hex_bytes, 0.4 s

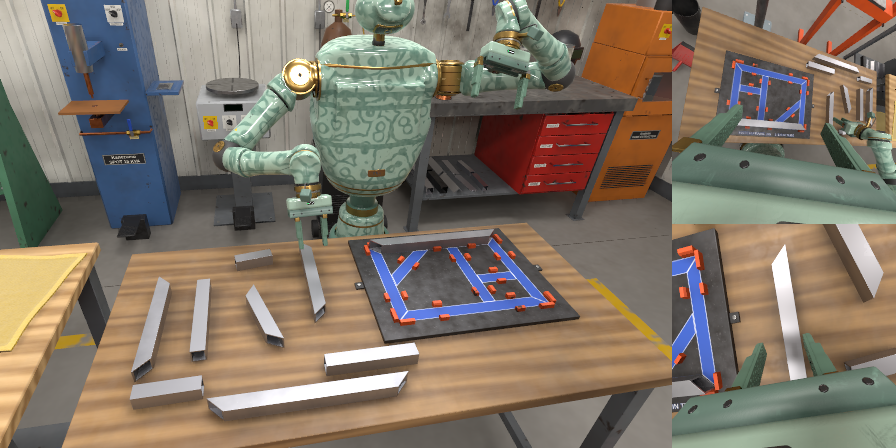R -40 635 900, 12 91 -39, -97 2 -24, 52. L 405 283 1036, -16 82 -55, -97 -24 -7, 110. Base. Camera 739, 2 54 84, 100 -3 0

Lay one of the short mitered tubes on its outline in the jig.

7FF88881A7B97FD87B860800800800800800800000800800800
